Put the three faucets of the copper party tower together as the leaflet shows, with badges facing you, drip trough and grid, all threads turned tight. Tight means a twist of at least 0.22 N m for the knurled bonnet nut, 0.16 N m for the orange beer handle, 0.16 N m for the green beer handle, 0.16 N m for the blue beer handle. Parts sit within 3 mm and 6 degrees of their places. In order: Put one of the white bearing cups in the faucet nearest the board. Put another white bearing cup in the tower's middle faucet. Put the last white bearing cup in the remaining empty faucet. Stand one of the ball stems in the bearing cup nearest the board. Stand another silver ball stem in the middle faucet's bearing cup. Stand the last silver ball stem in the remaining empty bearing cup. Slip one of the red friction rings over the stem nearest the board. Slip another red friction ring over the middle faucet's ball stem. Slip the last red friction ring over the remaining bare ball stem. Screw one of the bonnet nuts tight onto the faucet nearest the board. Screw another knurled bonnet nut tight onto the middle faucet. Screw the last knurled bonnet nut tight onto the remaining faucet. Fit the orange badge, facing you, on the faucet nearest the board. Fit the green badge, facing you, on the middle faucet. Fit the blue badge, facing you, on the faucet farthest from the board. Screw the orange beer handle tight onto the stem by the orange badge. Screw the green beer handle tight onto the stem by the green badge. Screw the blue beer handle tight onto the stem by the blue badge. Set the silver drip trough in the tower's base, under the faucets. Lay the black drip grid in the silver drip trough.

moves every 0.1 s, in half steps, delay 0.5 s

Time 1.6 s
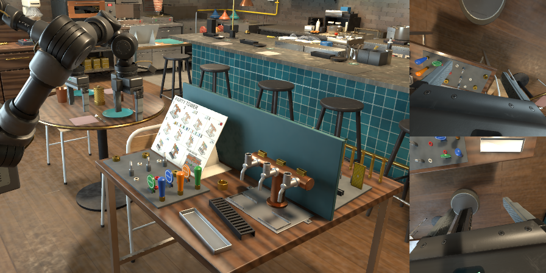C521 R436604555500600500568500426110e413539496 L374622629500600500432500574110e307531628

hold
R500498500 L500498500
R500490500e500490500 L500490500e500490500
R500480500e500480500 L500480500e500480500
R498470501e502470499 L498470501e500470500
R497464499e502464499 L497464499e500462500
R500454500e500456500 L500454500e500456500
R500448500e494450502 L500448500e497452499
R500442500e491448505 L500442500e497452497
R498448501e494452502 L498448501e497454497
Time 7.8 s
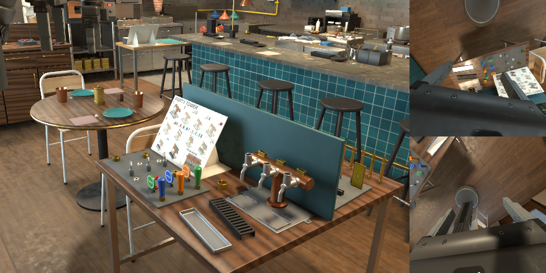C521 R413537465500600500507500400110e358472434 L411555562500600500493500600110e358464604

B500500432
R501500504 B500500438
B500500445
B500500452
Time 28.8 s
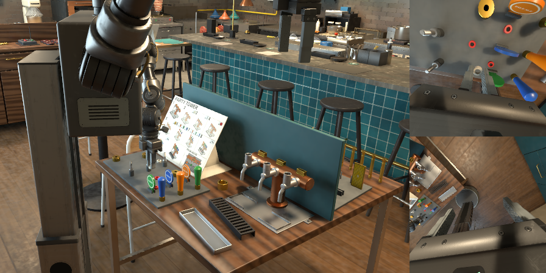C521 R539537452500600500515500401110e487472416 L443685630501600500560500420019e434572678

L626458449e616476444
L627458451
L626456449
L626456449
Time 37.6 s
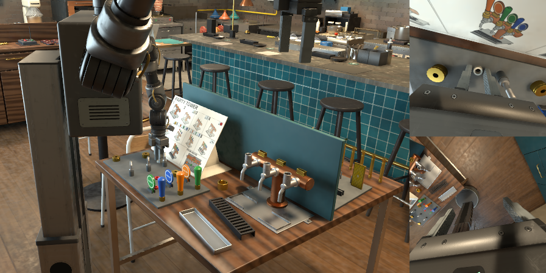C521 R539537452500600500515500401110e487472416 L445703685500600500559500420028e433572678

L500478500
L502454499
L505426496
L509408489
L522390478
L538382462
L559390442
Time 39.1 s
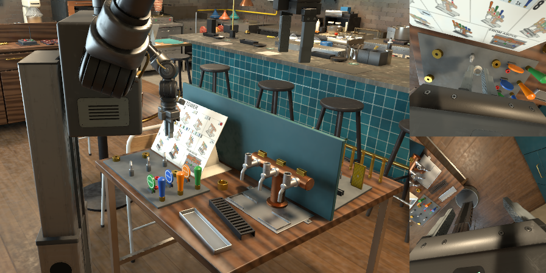C521 R539537452500600500515500401110e487472416 L460666670500600500559500420019e419552681

L604484400
L602484402
L602484402
L604484400e627500426
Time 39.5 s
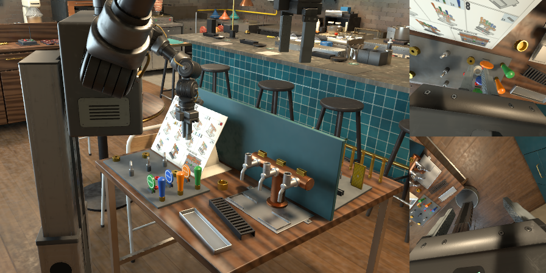C521 R539537452500600500515500401110e487472416 L481661650500600500559500420019e439558680

L604484400e624486416
L602482402e615482409
L602482401e605478404
L602484401e598474396
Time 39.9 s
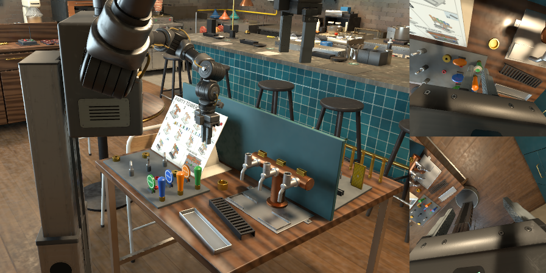C521 R540537452500600500515500401110e487472416 L502657631500600500560500420019e466562672

L602484402e585478394
L604484402e576488386
L602484402e566494381
L599484406e561486372
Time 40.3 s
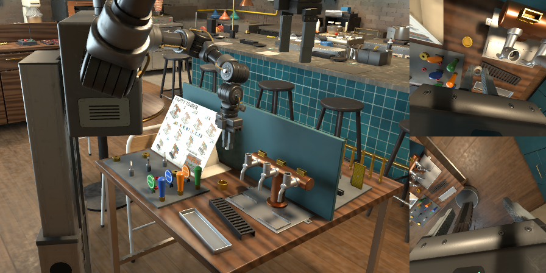C521 R540537452500600500515500401110e487472416 L523654611500600500560500420019e491561656

L595484407e550480367
L585484419e537486376
L572488432e525494386
L549508456
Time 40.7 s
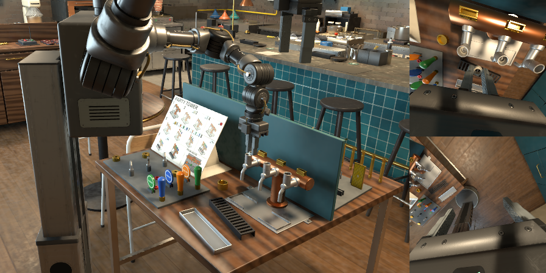C521 R539537452500600500515500401110e487472416 L544651591499600500560500420019e509557634

L530522475
L512530492
L504524499
L501518502
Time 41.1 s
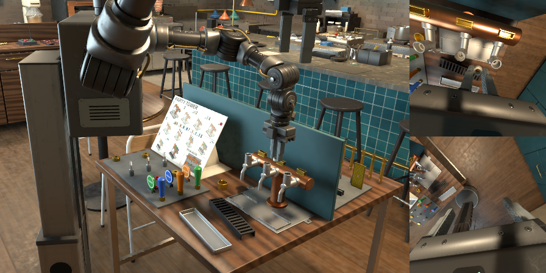C521 R540537452500600500515500401110e487472416 L563648573499600500559500420019e519554608

L499512503
L498506501
L500502500
hold
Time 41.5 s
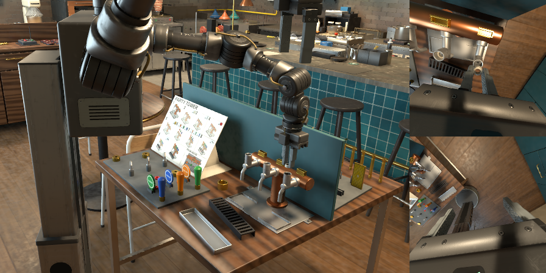C521 R540537451500600500515500401110e487472416 L570651566500600500559500420019e521557594

hold
hold
L499506503
L498512501
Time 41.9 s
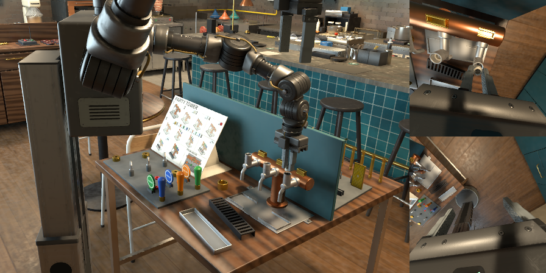C521 R540537452500600500515500401110e487472416 L570654566500600500559500420019e521559593

L500514500
L502510499
L500510500
L498510501
hold
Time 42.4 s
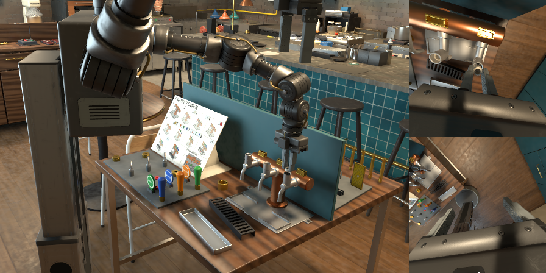C521 R540537452500600500515500401110e487472416 L570654566500600500559500420019e521559593

hold
hold
L500500500500500500510
L500500500500500500509
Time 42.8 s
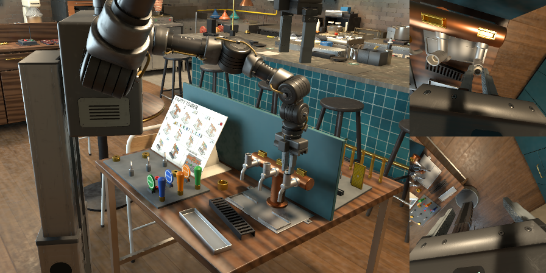C521 R540537452500600500515500401110e487472416 L570657566500600500559500420019e521561592

hold
hold
L497490503
L494474506
L479468520
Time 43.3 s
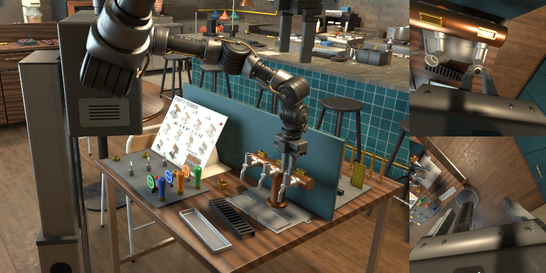C521 R540537452500600500515500401110e487472416 L570657566500600500559500420019e521562592

L458478537
L436492561
L417500579
L405502589
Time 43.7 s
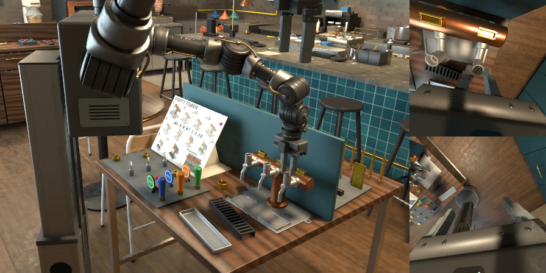C521 R540537452500600500515500401110e487472416 L570657566500600500559500420028e521561592

L398504593
L396508594500500500497e441492621
L394510594
L394514594
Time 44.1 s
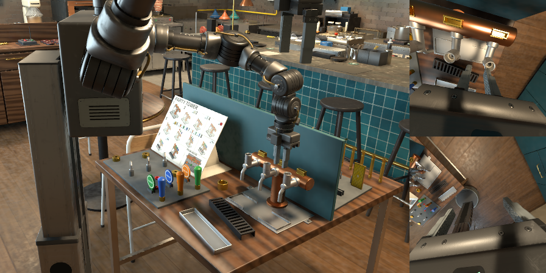C521 R540537451500600500515500401110e487472416 L562653573500600500559500420028e519557607

L394518594
L394522594
L397524596
L397526596
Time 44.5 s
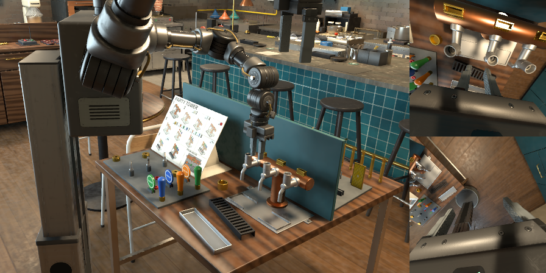C521 R540537452500600500515500401110e487472416 L543653591501600500560500420025e509556633

L400524592
L398524591e387500567
L398524593e381494561
L398526593501500502497
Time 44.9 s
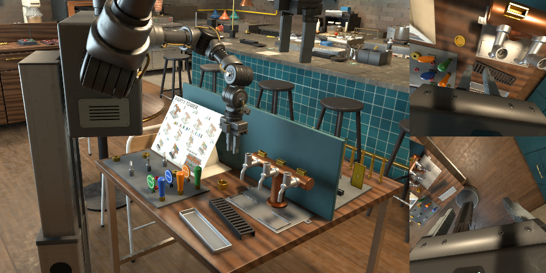C521 R540537452500600500515500401110e487472416 L522657610501600500560500420025e493557654

L396526594501500502497
L396524594
L398524593
L400524592
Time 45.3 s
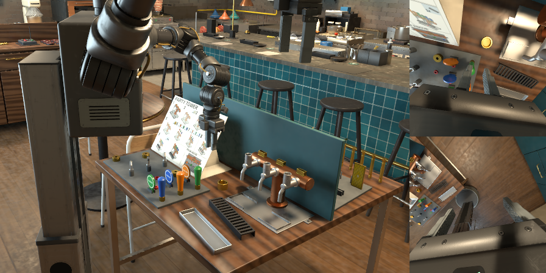C521 R540537452500600500515500401110e487472416 L502662629501600500559500420025e471559670

L398524593
L408524584
L418526572
L440534554
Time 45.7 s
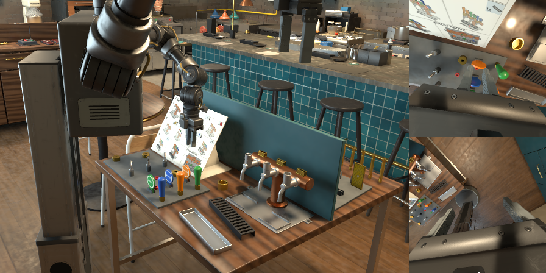C521 R540537452500600500515500401110e487472416 L481667648500600500560500420022e446558679

L465542533
L488542515
L499528503
L502514499
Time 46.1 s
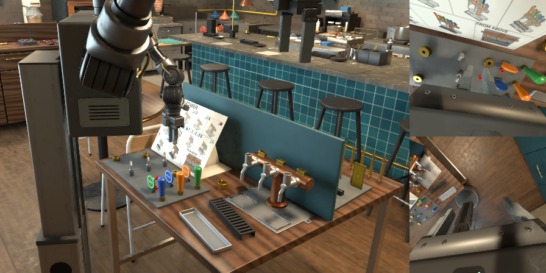C521 R539537452500600500515500401110e487472416 L463671664500600500560500420022e424555681

hold
hold
hold
L500500500
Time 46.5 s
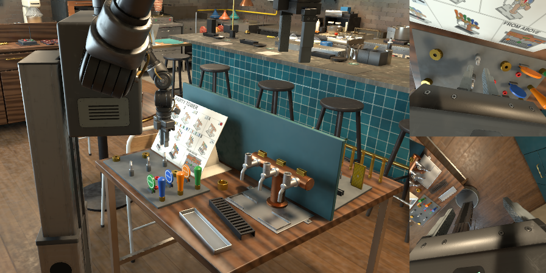C521 R539537452500600500515500401110e487472416 L452679674500600500559500420022e422556681

L500502500
L500516500
L501530497
L499542498
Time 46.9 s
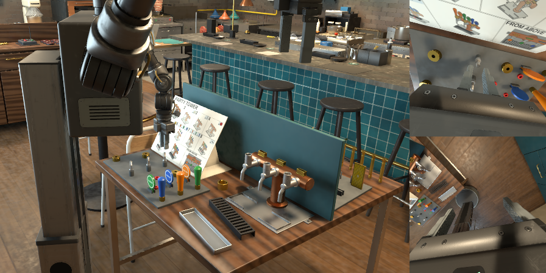C521 R539537452500600500515500401110e487472416 L452681674500600500559500420022e424557681

L500546500
L500540500
L499528498
L499514498
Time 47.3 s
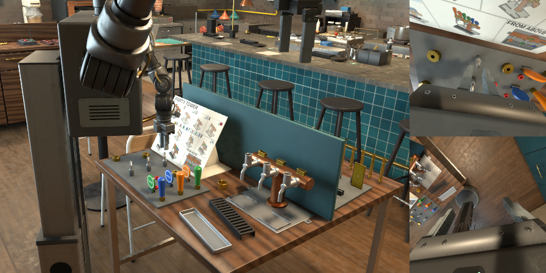C521 R539537452500600500515500401110e487472416 L452683674500600500560500420022e424557681

hold
hold
L500498500500500500485
hold
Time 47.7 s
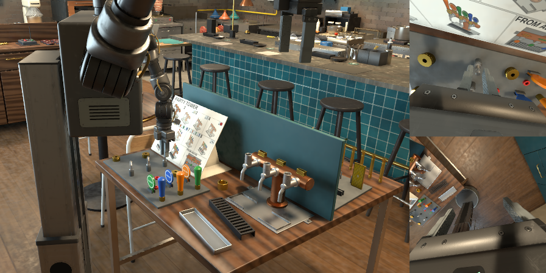C521 R540537452500600500515500401110e487472416 L453692674500600500559500420022e431563680

hold
hold
hold
hold
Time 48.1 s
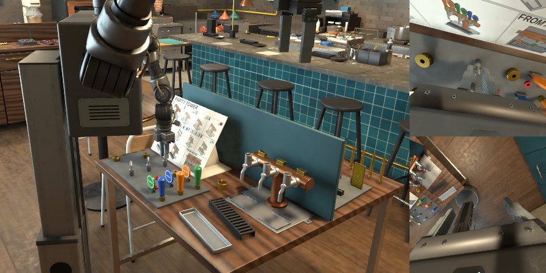C521 R539537452500600500515500401110e487472416 L452693673500600500560500420022e432564680

L500500500
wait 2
L500478500
L502456499
L513438489
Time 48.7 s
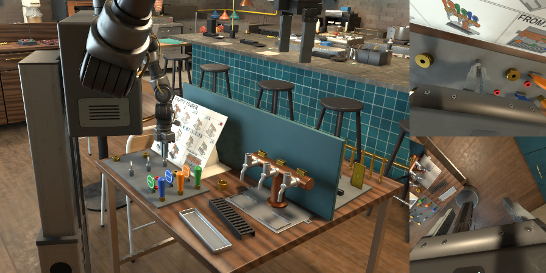C521 R539537452500600500515500401110e487472416 L453693673500600500559500420008e432564680

L530438475
L559440455
L582446437
L601448424
L607448418
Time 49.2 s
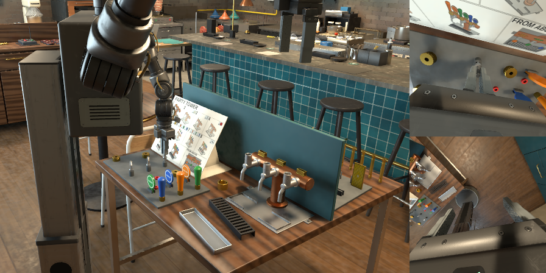C521 R540537452500600500515500401110e487472416 L453687673500600500560500420008e429561681

L612444414
L609444415
L611442415
L610444413
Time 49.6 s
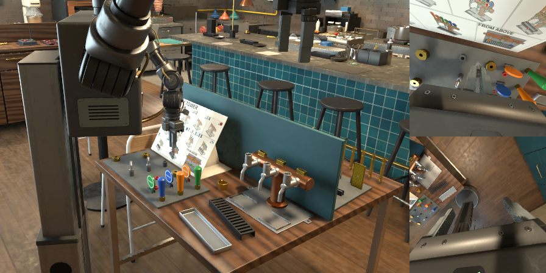C521 R539537452500600500515500401110e487472416 L463677665500600500560500420008e429557681

L610444413
L611444415
L609444417
L609444415e611470435
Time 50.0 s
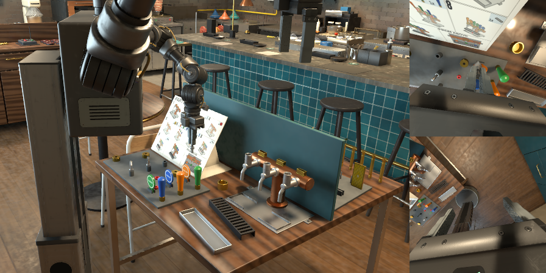C521 R539537452500600500515500401110e487472416 L487664647500600500560500420008e446559679

L607444416e610454425
L604446419e602450420
L590452430e583454426
L571466442e563460437
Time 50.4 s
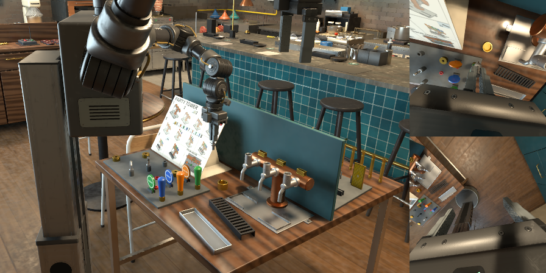C521 R540537452500600500515500401110e487472416 L509653630500600500560500420008e470558671

L550488460499500498500e542478454
L530510477e526498470
L512524492
L504522499
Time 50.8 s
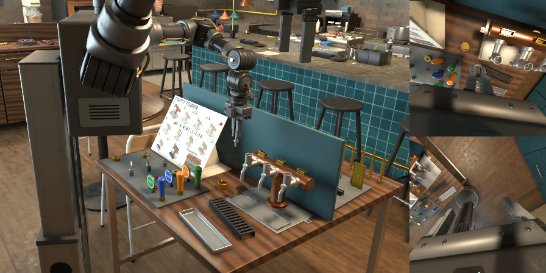C521 R540537452500600500515500401110e487472416 L531642614500600500560501420008e492550656

L501516502
L500510500
L499506498
hold
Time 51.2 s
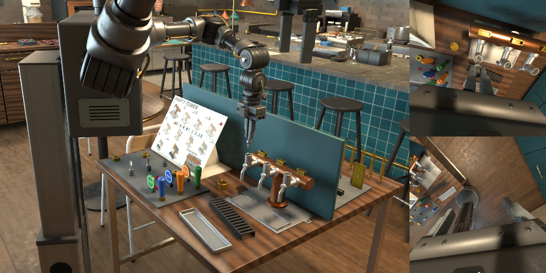C521 R540537451500600500515500401110e487472416 L540641606500600500560500420008e501546646

hold
L498500501
hold
hold
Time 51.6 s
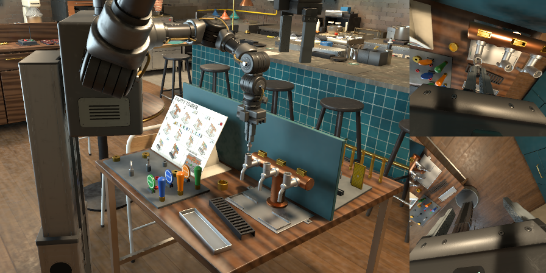C521 R540537452500600500515500401110e487472416 L540644606500600500559500420008e502548645

hold
L500512500
L500524500
L500530500
L501528502
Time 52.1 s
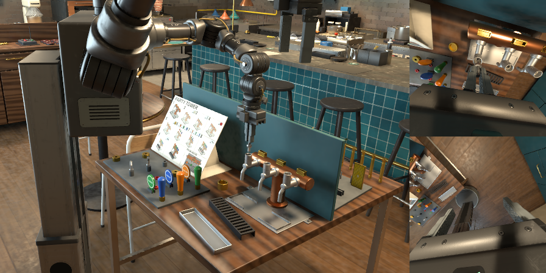C521 R540537452500600500515500401110e487472416 L540645606500600500559500420008e502548645

L501526502
L498524501
L500520500
L500516500
L500512500
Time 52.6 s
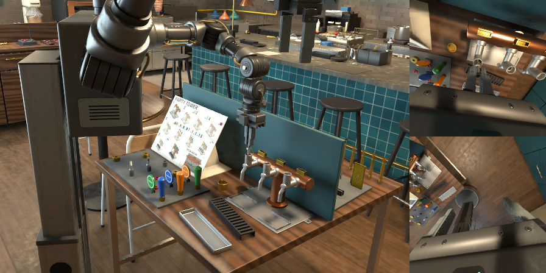C521 R539537452500600500515500401110e487472416 L540648606500600500560500420008e502551644

L500508500
L500504500
hold
hold
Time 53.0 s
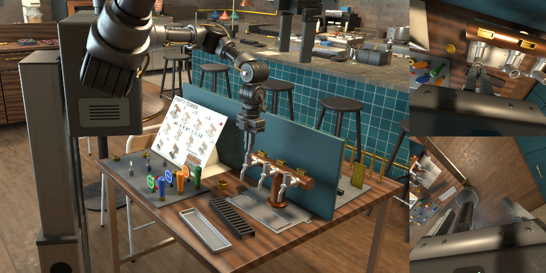C521 R540537452500600500515500401110e487472416 L540653606500600500559500420008e503554644

L500500500500500500513
hold
hold
hold
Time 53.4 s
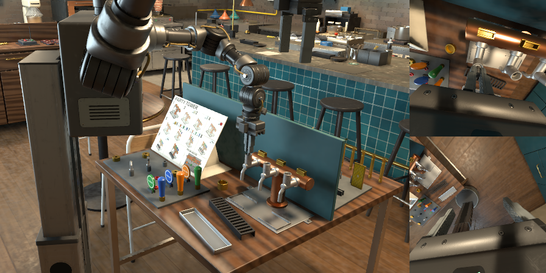C521 R540537452500600500515500401110e487472416 L540655606500600500559500420008e503555643

L500496500
L499478498
L498458501
L492452503
L485458507
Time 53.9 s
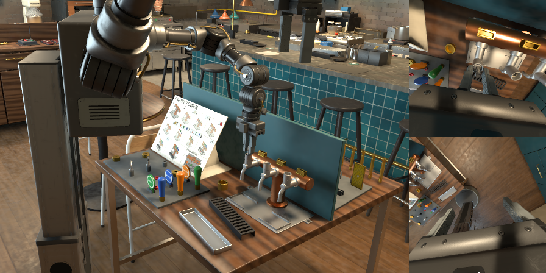C521 R540537452500600500515500401110e487472416 L540655606500600500559500420021e503555643

L466482518
L443504532
L414522546e446508558
L398528555e430512568
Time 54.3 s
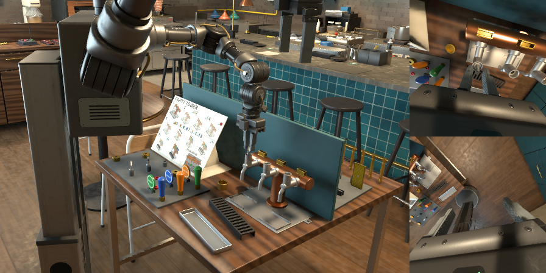C521 R540537452500600500515500401110e487472416 L540653606500600500559500420021e503553644

L384532562e417514572
L376534565e403520575
L374534565e393518572
L374534565e386520563
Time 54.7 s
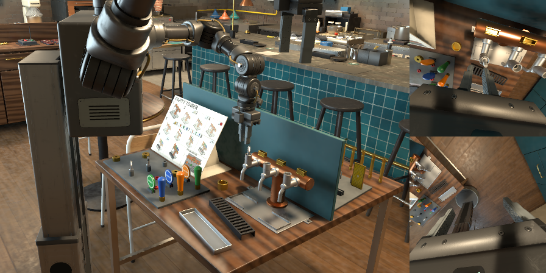C521 R540537451500600500515500401110e487472416 L534647609500600500559500420021e498550650

L372534566e378516558
L374534565e370510552
L374534565
L372534566
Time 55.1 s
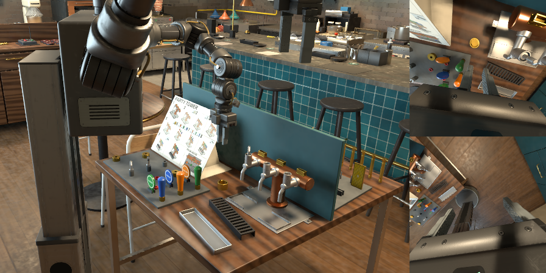C521 R540537452500600500515500401110e488472416 L512653621500600500559500420021e482553664

L374534565
L374534565
L374534565
L378534564
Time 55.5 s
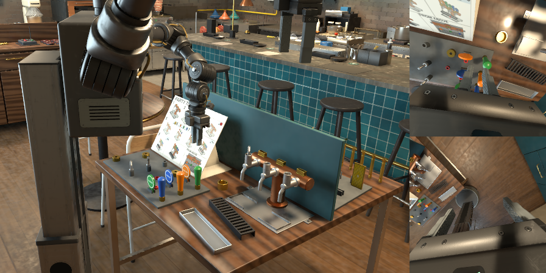C521 R540537452500600500515500401110e487472416 L487660634500600500559500420021e458556676

L391534558
L409534549
L441540532
L470546516
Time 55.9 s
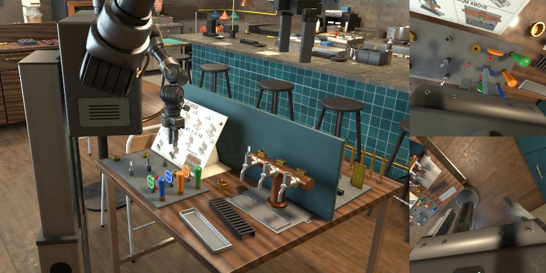C521 R539537452500600500515500401110e487472416 L461667647500600500559500420021e429556681

L491538505
L498522501
L500508500
L499502498
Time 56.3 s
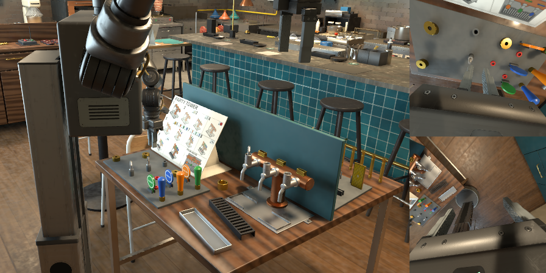C521 R539537452500600500515500401110e487472416 L439674659500600500560500420021e412551680

hold
hold
hold
L502516499
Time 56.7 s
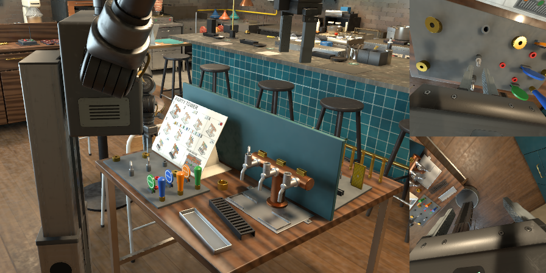C521 R540537452500600500515500401110e487472416 L435681661500600500559500420021e416554681

L502532499
L501544497
L502544499e528536497
L500538500
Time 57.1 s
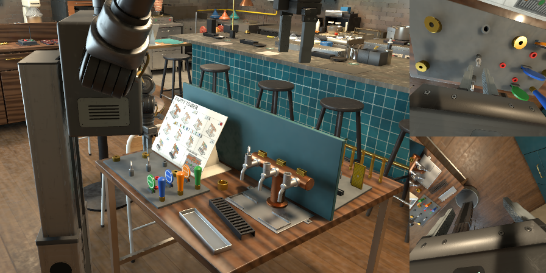C521 R539537452500600500515500401110e487472416 L435681661500600500559500420021e416554681

L497528499
L500516500
L500506500
hold
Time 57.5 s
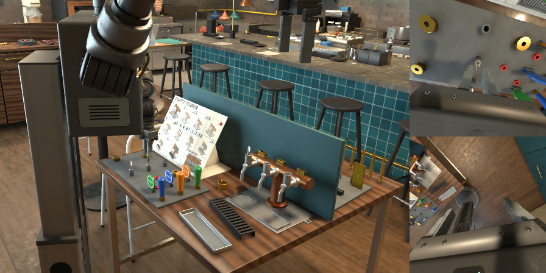C521 R539537452500600500515500401110e487472416 L435687661500600500560500420021e421558681

L501498497500500500486
hold
L500500500
hold
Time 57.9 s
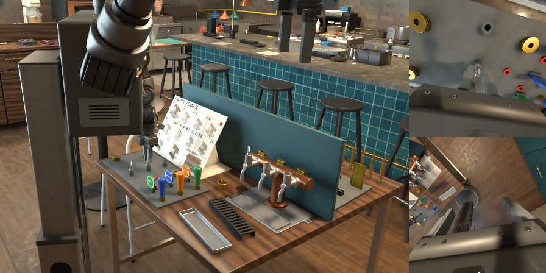C521 R539537452500600500515500401110e487472416 L435693661500600500559500420021e425563680

hold
hold
L500500500500500500497
hold
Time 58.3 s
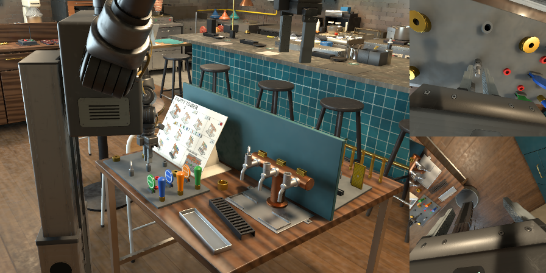C521 R539537452500600500515500401110e487472416 L435693661500600500559500420016e425563680

hold
L498478501
L502456499
L514440491
L533440478
